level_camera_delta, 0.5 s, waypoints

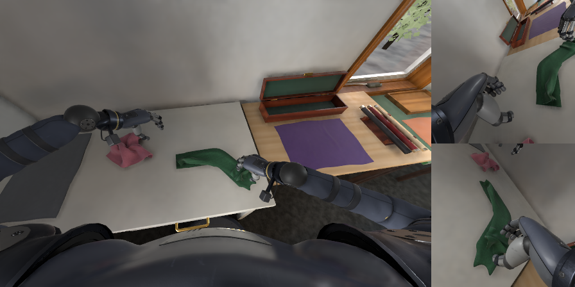R 129 587 228, -7 100 6, -71 -10 70, 51, tips 15 13 125, 21 80 125, 4 80 125, -13 81 122, -28 82 109. L -249 461 354, 12 98 13, -69 18 -70, 50, tips 15 -14 124, 21 -79 125, 4 -79 125, -12 -79 122, -28 -82 109. Base. Head 0 57. Camera 1437, 0 84 55, 100 0 0

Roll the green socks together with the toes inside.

R495536504501500500505t500497500i500502500m500502500r500502500l500502500 L500500500500500500499t500500500i499500500m500500500r500500500l500500500
